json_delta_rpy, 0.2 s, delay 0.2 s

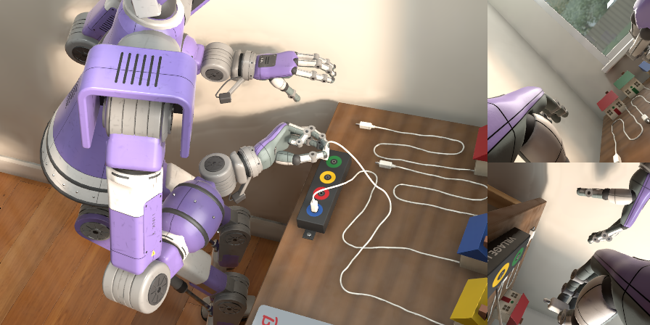R 334 -6 130, 98 -18 -10, 19 98 11, 6, tips 14 36 124, 24 58 126, 6 57 125, -10 42 56. L 317 192 118, 70 2 -71, -70 21 -69, 96, tips 15 12 123, 21 -106 124, 4 -106 125, -13 -107 122. Base. Camera 383 -972 1260, -14 64 -76, 99 4 -15

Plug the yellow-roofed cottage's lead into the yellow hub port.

{"right": {"position": {"x": -0.6, "y": 1.2, "z": -0.6}, "grip": 0.00}}
